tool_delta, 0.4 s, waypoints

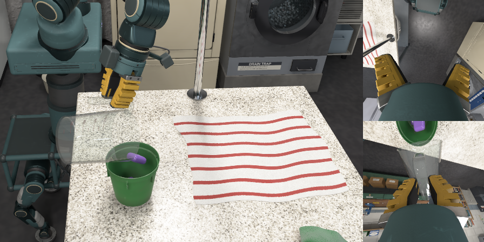R -110 531 743, -33 92 -22, 56 0 -83, 18. L -42 388 1475, 0 100 0, -13 0 99, 87. Camera 848, 3 62 78, 100 -6 0

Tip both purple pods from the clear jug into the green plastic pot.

R508500495500495500489 L500500500500500500501
